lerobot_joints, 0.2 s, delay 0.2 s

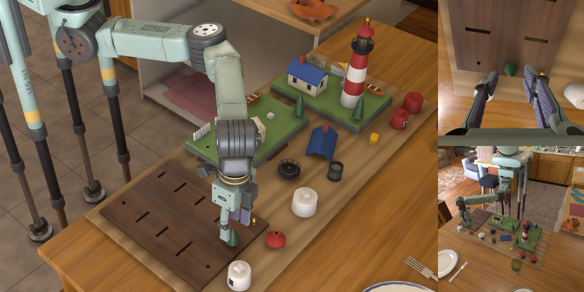R joints -23 99 89 68 82 94 127, 844 -123 88, 0 0 -100, -14 99 0, 48. Torso joints 587. Base. Camera 1314 -698 996, -49 55 -68, 75 66 0
{"j1.pos": -23.3, "j2.pos": 98.7, "j3.pos": 88.6, "j4.pos": 68.1, "j5.pos": 82.3, "j6.pos": 94.4, "j7.pos": 127.0, "grip.pos": 40, "t1.pos": 586.6, "forward.pos": 0.0, "left.pos": 0.0, "turn_left.pos": 0.0}

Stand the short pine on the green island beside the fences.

{"j1.pos": -23.8, "j2.pos": 95.5, "j3.pos": 90.7, "j4.pos": 69.6, "j5.pos": 84.4, "j6.pos": 91.1, "j7.pos": 126.4, "grip.pos": 40, "t1.pos": 586.6, "forward.pos": -0.1, "left.pos": -0.1, "turn_left.pos": 0.0}
